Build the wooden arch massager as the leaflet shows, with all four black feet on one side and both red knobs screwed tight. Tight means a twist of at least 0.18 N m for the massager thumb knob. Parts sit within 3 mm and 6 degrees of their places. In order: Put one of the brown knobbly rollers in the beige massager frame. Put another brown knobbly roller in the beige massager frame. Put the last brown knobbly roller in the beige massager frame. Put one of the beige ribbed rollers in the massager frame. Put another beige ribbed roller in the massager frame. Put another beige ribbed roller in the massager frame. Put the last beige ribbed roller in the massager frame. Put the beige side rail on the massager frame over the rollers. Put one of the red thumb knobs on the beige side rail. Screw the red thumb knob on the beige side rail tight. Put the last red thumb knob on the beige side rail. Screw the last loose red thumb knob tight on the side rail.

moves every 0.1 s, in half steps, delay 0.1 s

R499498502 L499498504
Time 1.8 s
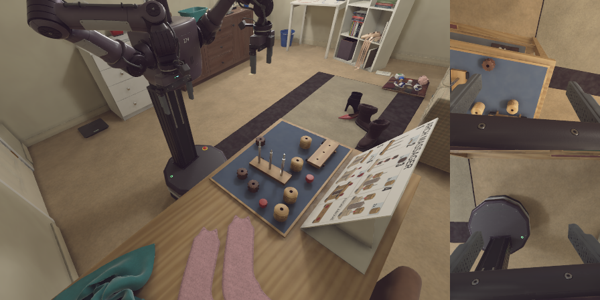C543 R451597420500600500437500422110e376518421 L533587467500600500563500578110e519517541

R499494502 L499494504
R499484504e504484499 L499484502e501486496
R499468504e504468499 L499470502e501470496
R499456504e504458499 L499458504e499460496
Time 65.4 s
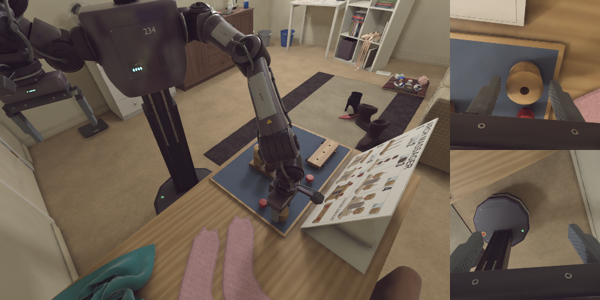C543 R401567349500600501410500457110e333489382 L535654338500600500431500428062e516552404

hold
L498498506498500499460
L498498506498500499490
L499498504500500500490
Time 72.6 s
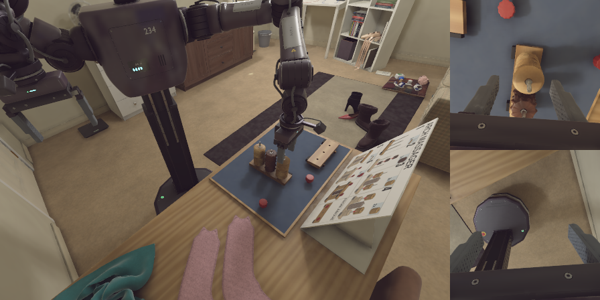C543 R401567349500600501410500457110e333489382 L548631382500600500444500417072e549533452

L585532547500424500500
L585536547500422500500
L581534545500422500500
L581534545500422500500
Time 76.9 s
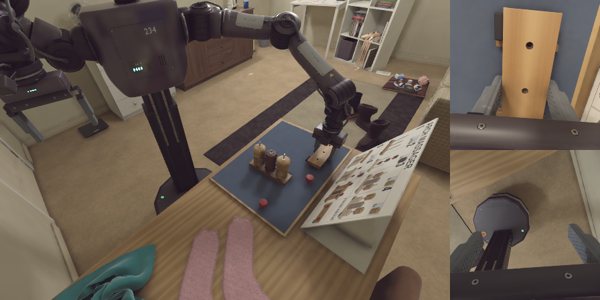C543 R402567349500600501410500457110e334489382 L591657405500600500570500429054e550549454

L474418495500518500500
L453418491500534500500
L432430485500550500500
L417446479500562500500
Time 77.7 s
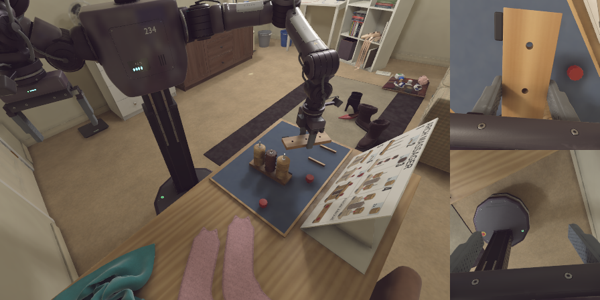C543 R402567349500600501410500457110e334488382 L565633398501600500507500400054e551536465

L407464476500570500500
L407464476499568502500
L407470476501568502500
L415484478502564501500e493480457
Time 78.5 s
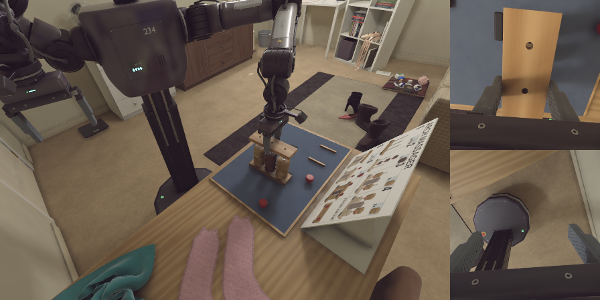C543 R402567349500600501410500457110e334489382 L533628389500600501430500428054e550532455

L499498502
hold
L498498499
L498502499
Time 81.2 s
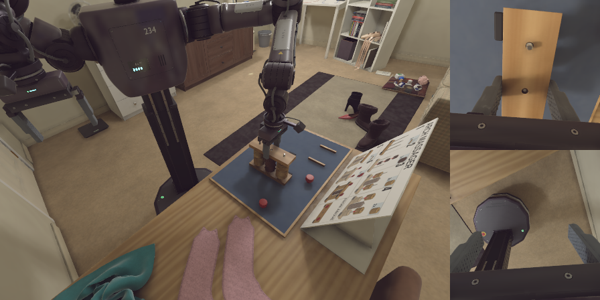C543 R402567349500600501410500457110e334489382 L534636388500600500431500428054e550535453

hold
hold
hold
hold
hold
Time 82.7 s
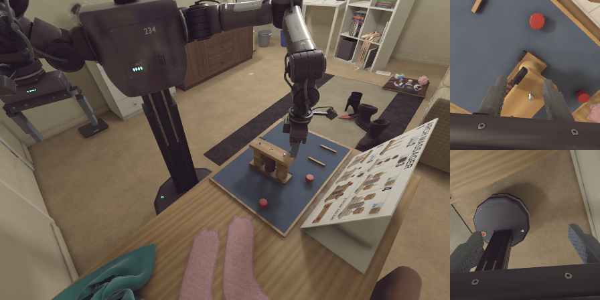C543 R402567349500600501410500457110e334489382 L553628379499600500486500401046e549534449

L559570473499444498500
L537584486499464498500
L518576495499482498500
L504556499
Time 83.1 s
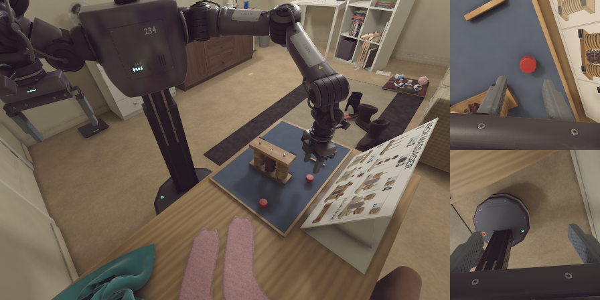C543 R402567349500600500410500457110e333489382 L568645373500600500531500405046e544545436

L498528501
hold
L499498504500500500500
hold
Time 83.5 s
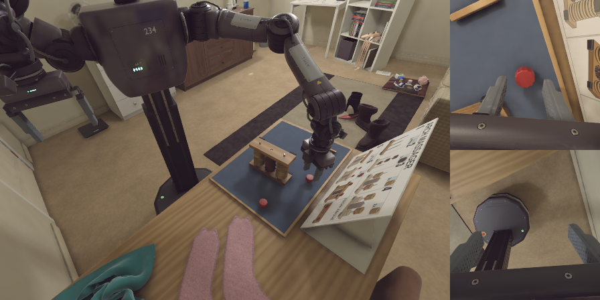C543 R402567349500600500410500457110e333489382 L568651373500600500532500405046e544547435

hold
L498516501
L496530501
L498532501
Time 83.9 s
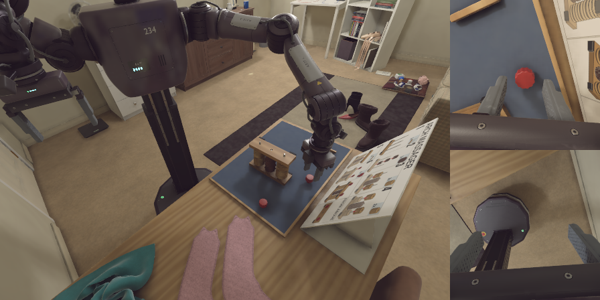C543 R402567349500600501410500457110e333489382 L568652373500600500532500405046e543548434

L498524501
L499512504
L498502501
hold
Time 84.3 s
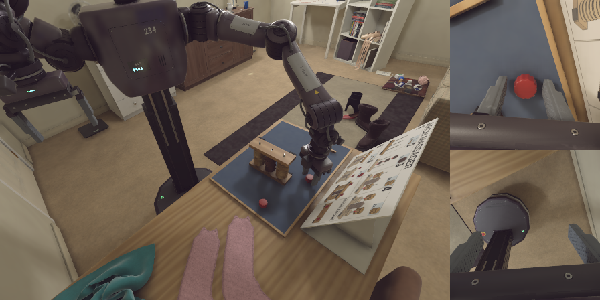C543 R402567349500600501410500457110e333489382 L568658373500600500532500405046e542551433

hold
L498498501500500500460
L498498501500500500460
L499498502500500500460
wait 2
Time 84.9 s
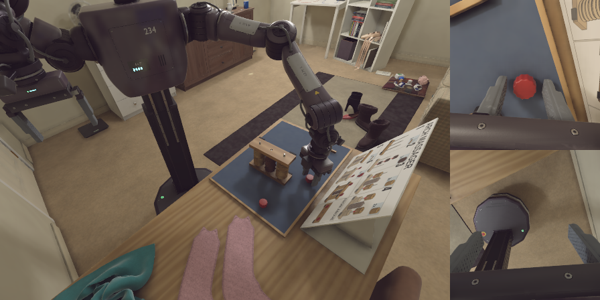C543 R402567349500600501410500457110e333489382 L568658372500600500532500405042e542551432

L497498503500500500465
hold
hold
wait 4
L498464501
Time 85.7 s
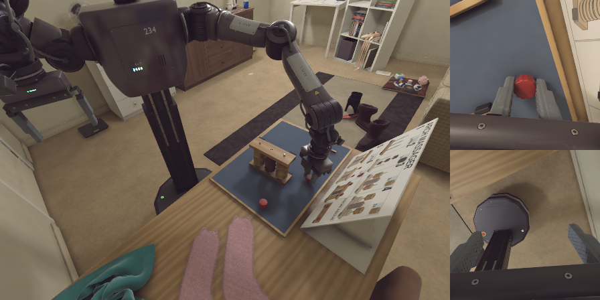C543 R402567349500600501410500457110e333489382 L568658373500600500532500405026e542551433

L498430501500498500500
L493408504500484500500e513450520
L483404508500464500500
L472410511500434500500
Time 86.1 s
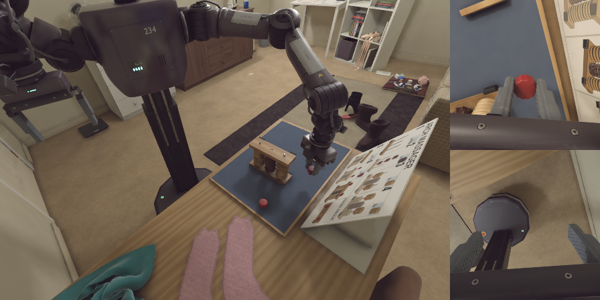C543 R402567349500600501410500457110e333488382 L567640373500600500544499410026e546542439

Re505500495 L461426512500410500500e509472526
L459444511502400501500e506468516
L457458513502396501500e501462511
L457464513500394500500e500466508
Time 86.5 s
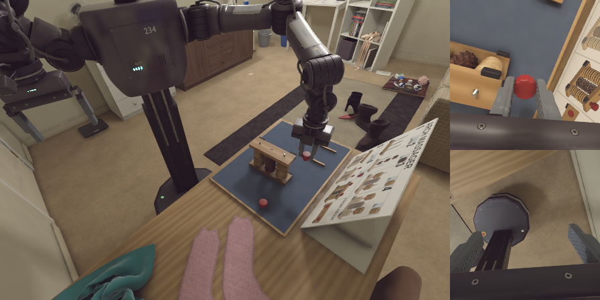C543 R402567349500600501410500457110e333489382 L558627375501600500593499463026e548534445

L457462513499394502500e500474508
L457462513499394502500e500476508
L459468513500394500500e498476506
L459482513500394500500e499486504
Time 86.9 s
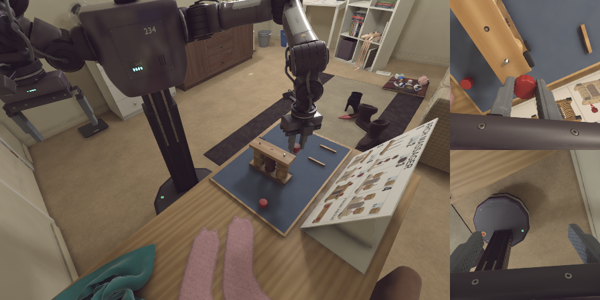C543 R402567349500600500410500457110e333489382 L550620377501600500595500532026e548530448

L459498511499400502500e502504507
L473518509499430502500
L486532506500464500500
L495524503500486500500
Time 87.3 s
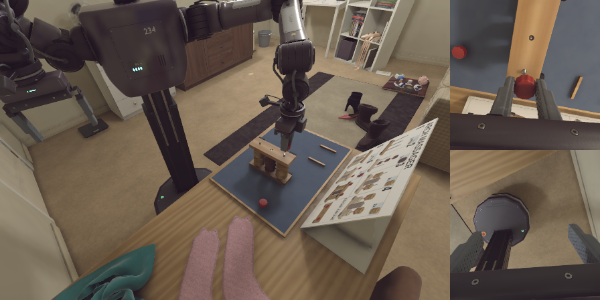C543 R402567349500600501410500457110e333489382 L543623379500600500557500582026e549531450

hold
L498498501
hold
hold
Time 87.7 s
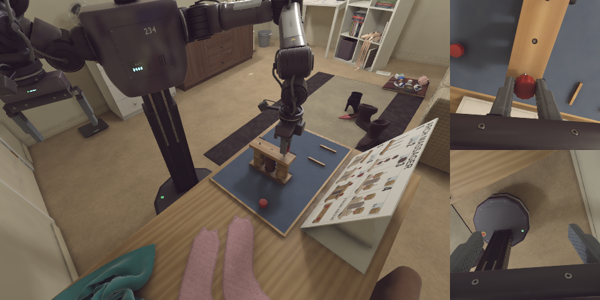C543 R402567349500600501410500457110e333489382 L543624380500600500556500583026e549531449

L498502499
L498506499
L498508501
L499508502
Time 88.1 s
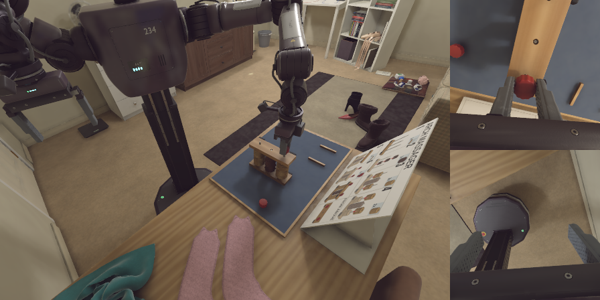C543 R402567349500600501410500457110e333489382 L543625379500600500556500583026e549531449

L499508502
L499510502
L499506502
L497502503
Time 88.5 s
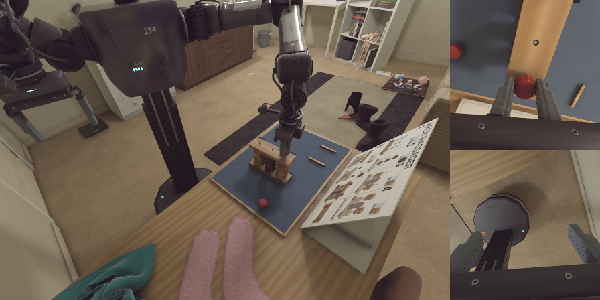C543 R402567349500600500410500457110e333489382 L543627379500600500556500583026e549532449

hold
hold
L498502501500548500500
L498502501500596500500e495486488
L498502501500614500500
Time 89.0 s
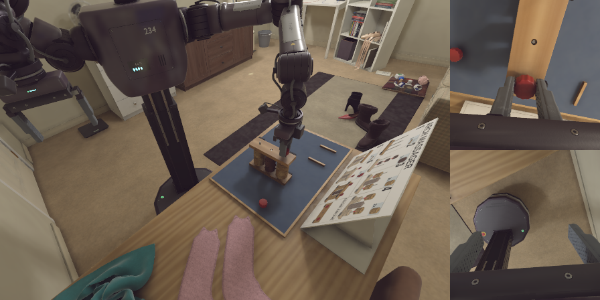C543 R402567349500600500410500457110e334489382 L543627379500600500574500567026e548531448

L498502501500616500500
L498502501500616500500e494484486
L498502501500616500500
L498502501500616500500
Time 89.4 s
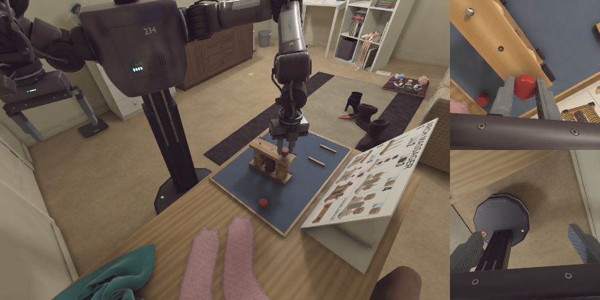C543 R402567349500600500410500457110e334489382 L543627379500600500600500497026e548528447

L498502501500616500500e498498493
L498502501500616500500
L498502501500616500500e499504496
L496502501500616500500
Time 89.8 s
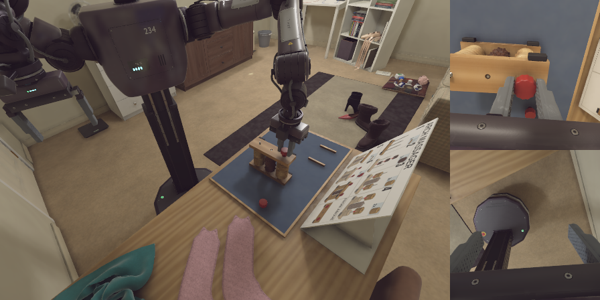C543 R402567349500600501410500457110e334489382 L543627379500600500553500415026e547527447

L497502503500614500500e501504498
L497502503500616500500
L497502503500616500500e499504496
L495502503500616500500
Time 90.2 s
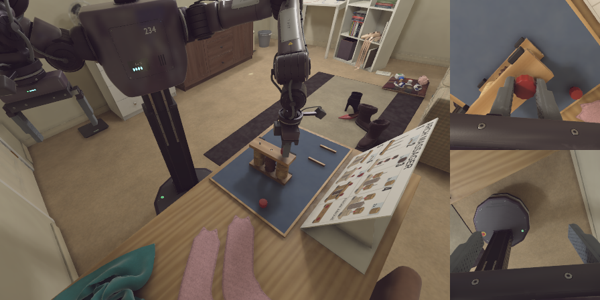C543 R402567349500600500410500457110e333489382 L543627379500600500480500402026e547526447

L497502503500616500500e499502496
L497502503500614500500e501504498
L497502503500614500500
L497502503500616500500e499502496
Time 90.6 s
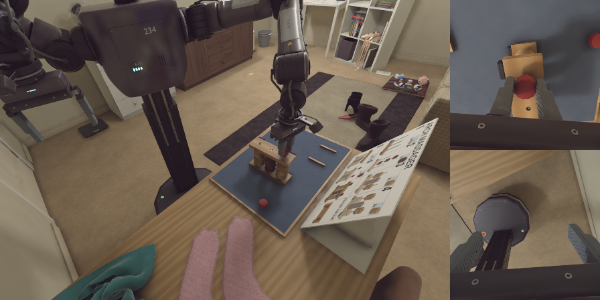C543 R402567349500600500410500457110e333489382 L543627379500600500408500462026e547526447

L497500503500616500500
L497500503500616500500e499502496
L497500503500616500500e498506491
L497500503500614500500
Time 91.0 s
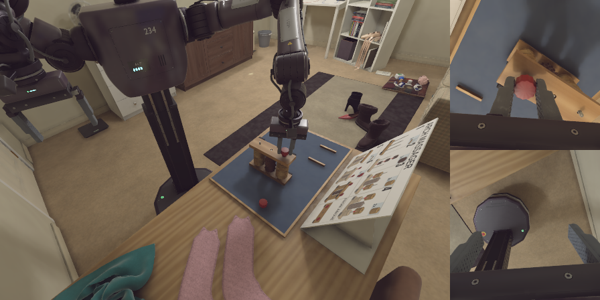C543 R402567349500600501410500457110e333489382 L543627379500600500407500537026e547526447

L497500503500614500500e499502496
L497500503502614501500
L497500503500606500500
L497500503500568500500
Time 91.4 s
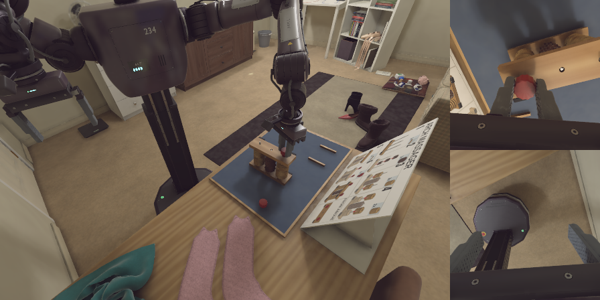C543 R402567349500600501410500457110e333489382 L543627379500600500478500597026e547525447

hold
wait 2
L497500503500500500515
L497500503500500500510
hold
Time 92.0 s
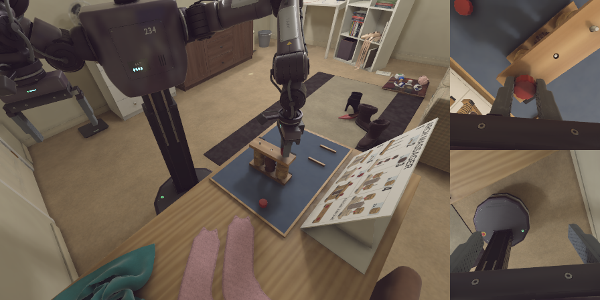C543 R402567349500600501410500457110e333489382 L543627379500600500498500600026e547525447

hold
hold
L500498500
L500498500500472500500
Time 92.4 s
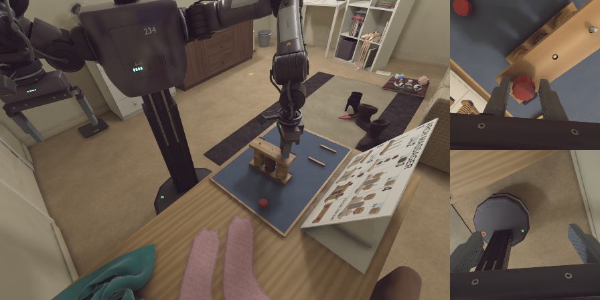C543 R402567349500600501410500457110e333489382 L543627379500600500498500600036e547525447

L499498502500426500500
L499500502500396500500
L499498502500386500500
L499498502500384500500
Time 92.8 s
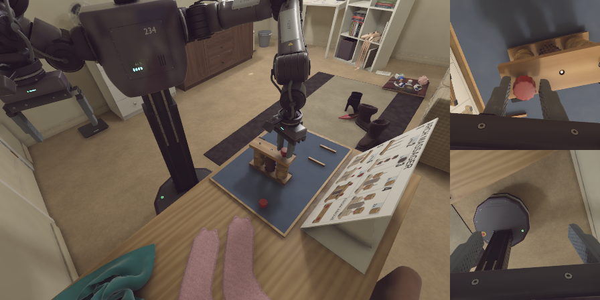C543 R402567349500600501410500457110e333489382 L543628379500600500443500582036e548528447

L499498502500384500500
L499498502501384498500e500512494
L498498501501384498500
L498498501500386500500
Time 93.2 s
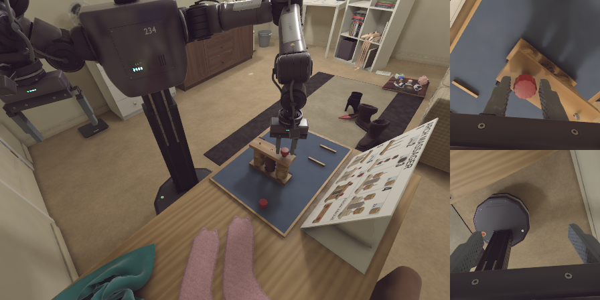C543 R402567349500600501410500457110e333489382 L543627379500600500400500497036e548532448

L499498502498386499500
L499500502498384499500e499508496
L498500501500384500500e499494496
L498498501500384500500
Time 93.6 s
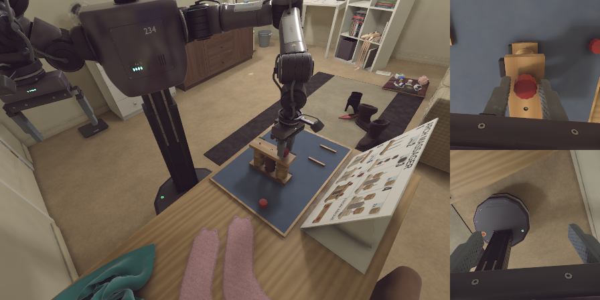C543 R402567349500600500410500457110e333489382 L543628379500600500430500428036e549534449

L498498501500384500500e499504496
L499498502500386500500e498496493
L498498501500386500500
L498498501500384500500e499500496
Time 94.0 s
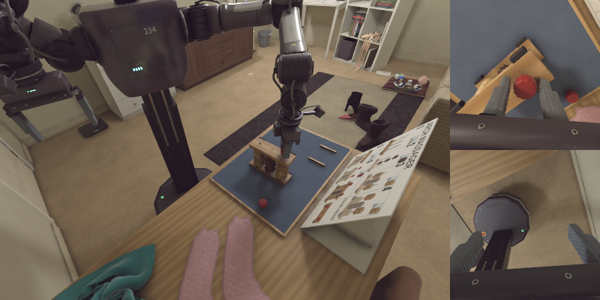C543 R402567349500600501410500457110e333489382 L543627379500600500511500401036e549534449

L499498502500384500500e498494493
L498498501500384500500
L498498501500384500500e499500496
L499498502500386500500e498496493
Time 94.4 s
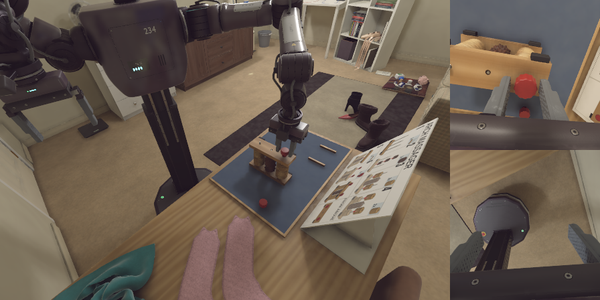C543 R402567349500600500410500457110e333489382 L543627379500600500589500455036e549534449

L499496502500386500500
L497498503500384500500e498500493
L499500504500384500500
L498498499500384500500e499502496
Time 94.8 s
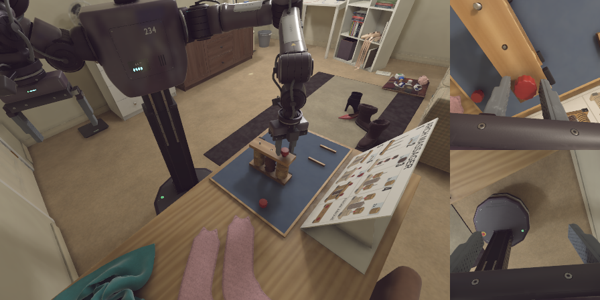C543 R402567349500600501410500457110e333489382 L543627379500600500592500540036e549534449

L499498502500384500500
L499498502500412500500
L499500504500458500500
hold
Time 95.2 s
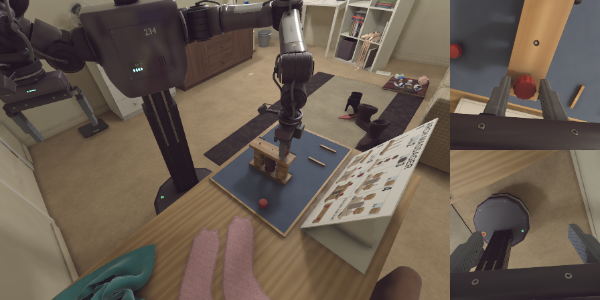C543 R402567349500600500410500457110e334489382 L543627379500600500551500586036e549536449

hold
L498498501500500500464
hold
hold
hold
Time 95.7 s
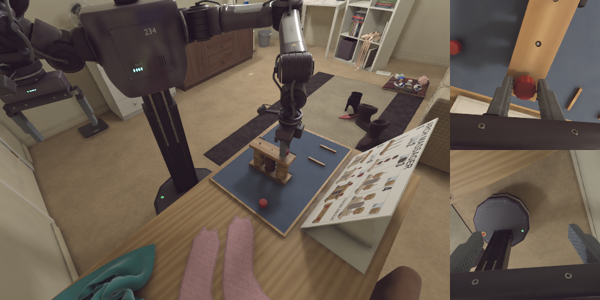C543 R402567349500600501410500457110e334489382 L543627379500600500550500586027e549536449

hold
hold
L499498502500508500500
L499498502500550500500
L499498502500592500500e498486493
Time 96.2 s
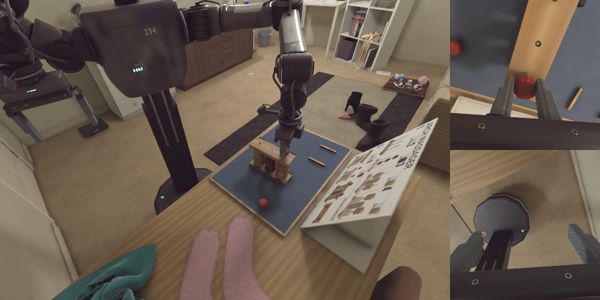C543 R402567349500600501410500457110e333489382 L543627379500600500557500582026e549535449

L499498502500610500500
L498498501500614500500
L498498501500616500500e496486491
L498498501500616500500
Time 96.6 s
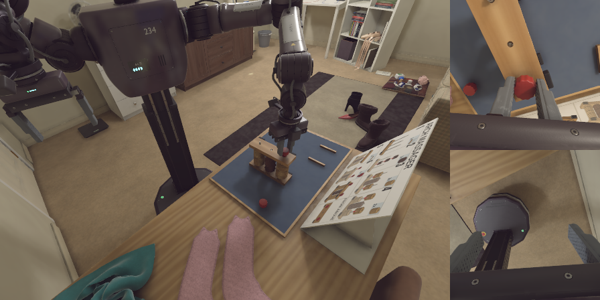C543 R402567349500600501410500457110e333489382 L543627379500600500599500513026e549532449

L498500501500616500500
L498500501500616500500e494484486
L498500501500616500500
L496500501500616500500
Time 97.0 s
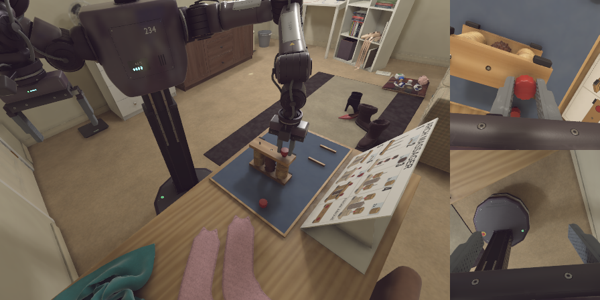C543 R402567349500600501410500457110e333489382 L543627379500600500580500440026e548530448

L496500501500616500500e493482488
L497500503500614500500e496490493
L497500503500614500500
L497500503502616501500e501504498
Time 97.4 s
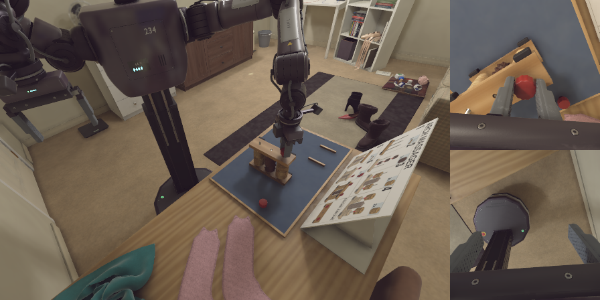C543 R402567349500600501410500457110e333489382 L543627379500600500495500400026e547526447

L496500505502616501500
L496500505500616500500
L496500505500616500500e499502496
L496500505502614501500
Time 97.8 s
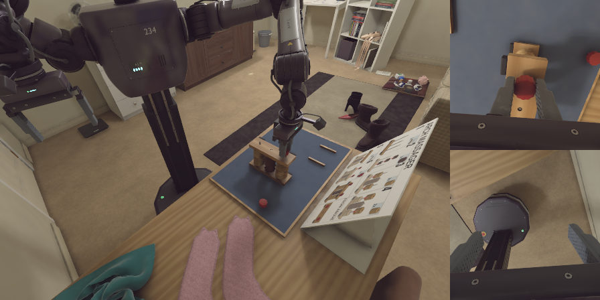C543 R402567349500600501410500457110e333489382 L543627379500600499419500441026e547526447

L498500506502614501500e500508494
L498500506500616500500
L498500506500616500500e501504498
L498500506501614498500
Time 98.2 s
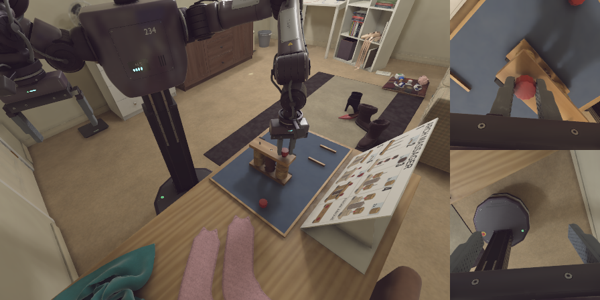C543 R402567349500600501410500457110e333489382 L543627379500600499403500524026e547527447

L498500506501614498500e499502496
L499500504500616500500
L499500504500616500500
L499500504501608498500
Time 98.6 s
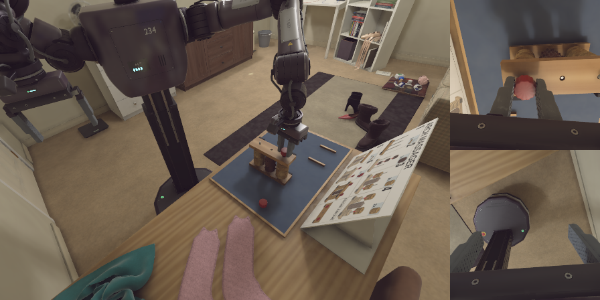C543 R402567349500600501410500457110e333489382 L543627379500600500457500590026e547525447

L499500504501566498500
L499500504500522500500
hold
hold
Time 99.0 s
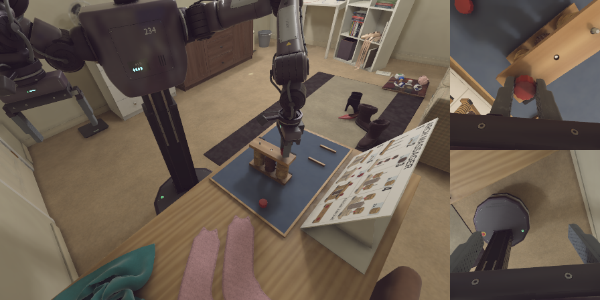C543 R402567349500600501410500457110e333489382 L543627379500600500496500600026e547524446

L499500502500500500514
L499500502500500500510
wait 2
L499500502
hold
